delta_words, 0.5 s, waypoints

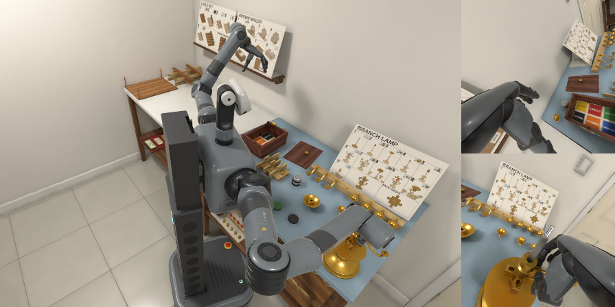R 503 789 510, -7 98 16, 88 -1 48, 0, tips 17 35 107, 25 55 109, 6 44 64, -13 42 57. L 158 542 1393, 1 100 0, -99 1 -13, 96, tips 17 13 122, 29 -106 123, 6 -107 125, -18 -107 121. Base. Camera 966, 3 63 77, 100 -5 0

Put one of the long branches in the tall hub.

R down 10t504518490i499482487m500500500r500499500 L right 0 tipaway 0t500500500 B500500500
